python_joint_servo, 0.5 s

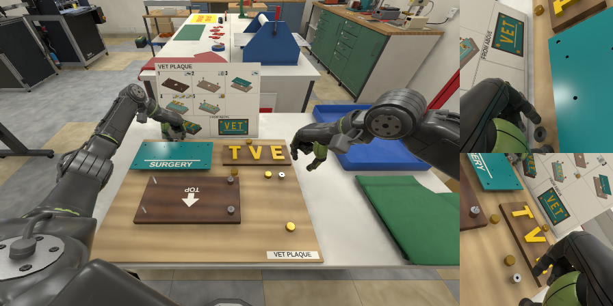R joints 87 31 -77 101 81 -65 12, 485 -6 168, 1 0 -100, 52 85 0, 17, tips 15 24 124, 16 70 126, 6 43 74, -10 40 66, -21 39 60. L joints 50 48 -18 51 77 -85 -63, 551 471 35, -1 0 -100, -68 73 1, 17, tips 15 -25 125, 15 -69 125, 6 -44 74, -10 -40 66, -21 -39 60. Torso joints 408. Base. Camera 99 35 531, 65 29 -70, 40 -92 0
right.servo_j([1.510, 0.543, -1.337, 1.770, 1.422, -1.143, 0.210])
right.gripper.move(0.017)
right.move_thumb(0.015, 0.024, 0.124)
right.move_index(0.016, 0.070, 0.126)
right.move_middle(0.006, 0.043, 0.074)
right.move_ring(-0.010, 0.040, 0.066)
right.move_little(-0.021, 0.039, 0.060)
left.servo_j([0.872, 0.841, -0.311, 0.897, 1.352, -1.476, -1.104])
left.gripper.move(0.017)
left.move_thumb(0.015, -0.025, 0.125)
left.move_index(0.015, -0.069, 0.125)
left.move_middle(0.006, -0.044, 0.074)
left.move_ring(-0.010, -0.040, 0.066)
left.move_little(-0.021, -0.039, 0.060)
torso.move(0.408)
base.move(0.000, 0.000, 0.000)

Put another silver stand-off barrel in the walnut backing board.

right.servo_j([1.510, 0.540, -1.337, 1.767, 1.422, -1.143, 0.208])
right.gripper.move(0.018)
right.move_thumb(0.015, 0.025, 0.124)
right.move_index(0.015, 0.070, 0.126)
right.move_middle(0.006, 0.044, 0.074)
left.servo_j([0.860, 0.829, -0.310, 0.872, 1.350, -1.454, -1.129])
left.move_thumb(0.015, -0.024, 0.125)
left.move_middle(0.006, -0.044, 0.075)
